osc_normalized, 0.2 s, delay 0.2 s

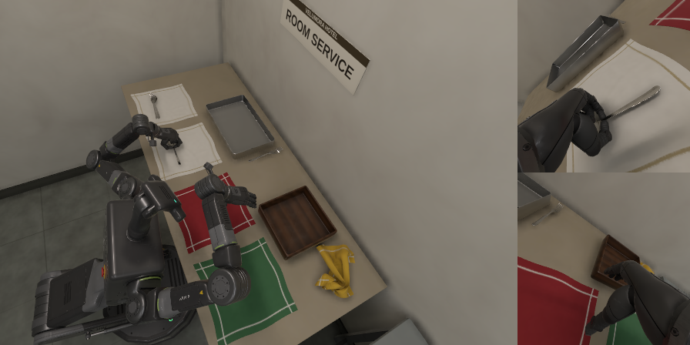R 503 36 938, 0 0 -100, 100 0 0, 96, tips 15 -12 123, 21 106 124, 4 106 125, -13 107 122, -28 104 102. L 301 493 809, 0 0 -100, -99 -14 0, 0, tips 18 -36 106, 19 -53 108, 6 -45 64, -10 -42 57, -21 -41 52. Base. Camera 354 -429 1875, 24 51 -82, 94 -32 8

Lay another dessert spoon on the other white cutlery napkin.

[0.000, 0.000, 0.000, 0.000, 0.000, 0.000, -1.00, 0.000, 0.000, 0.000, 0.000, 0.000, 0.000, 0.000, 0.000, 0.000, 0.000, 0.000, 0.000, 0.000, 0.000, 0.000, 0.000, 0.000, 0.000, 0.000, 0.000, 0.000, 0.99, 0.000, 0.017, 0.004, -0.002, -0.020, 0.005, 0.000, 0.000, 0.000, 0.000, 0.000, 0.000, 0.000, 0.000, 0.000, 0.000, 0.000, 0.000]
